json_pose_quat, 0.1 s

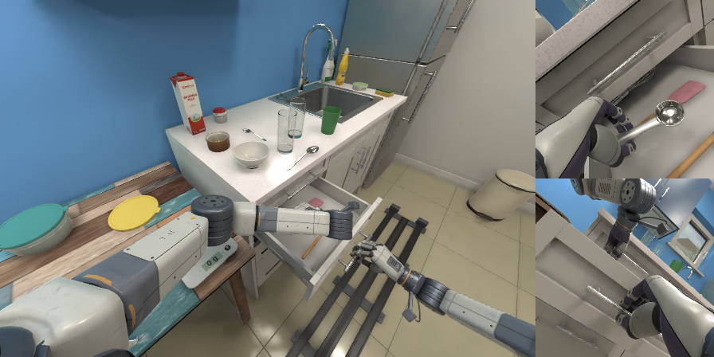R 528 -221 35, 43 62 -65, 36 54 76, 0, tips 16 39 123, 21 53 125, 4 54 124, -12 56 120, -28 54 109. L 582 -23 104, 19 7 -98, -67 -72 -18, 18, tips 15 -28 124, 24 -61 126, 6 -63 125, -10 -43 56, -22 -42 51. Base. Head 12 41. Camera 133 17 693, 74 16 -66, 21 -98 0
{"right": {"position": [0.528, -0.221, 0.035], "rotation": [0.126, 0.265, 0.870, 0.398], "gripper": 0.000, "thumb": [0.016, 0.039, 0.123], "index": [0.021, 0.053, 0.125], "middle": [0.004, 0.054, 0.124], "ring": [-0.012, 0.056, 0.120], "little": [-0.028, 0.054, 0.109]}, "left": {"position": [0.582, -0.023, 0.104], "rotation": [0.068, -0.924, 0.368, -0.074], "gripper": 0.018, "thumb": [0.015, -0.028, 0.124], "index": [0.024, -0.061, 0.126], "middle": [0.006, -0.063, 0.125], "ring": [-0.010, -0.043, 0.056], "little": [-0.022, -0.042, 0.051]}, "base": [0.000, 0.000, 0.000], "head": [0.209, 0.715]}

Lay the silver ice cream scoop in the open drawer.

{"right": {"position": [0.528, -0.221, 0.036], "rotation": [0.122, 0.268, 0.869, 0.399], "thumb": [0.018, 0.068, 0.110], "index": [0.020, 0.039, 0.119], "middle": [0.005, 0.052, 0.122], "ring": [-0.012, 0.053, 0.119], "little": [-0.027, 0.050, 0.107]}, "left": {"position": [0.583, -0.020, 0.066], "rotation": [0.067, -0.930, 0.352, -0.076], "gripper": 0.004, "thumb": [0.017, -0.045, 0.119], "index": [0.022, -0.052, 0.123], "middle": [0.006, -0.055, 0.123], "ring": [-0.011, -0.042, 0.056], "little": [-0.021, -0.041, 0.052]}}
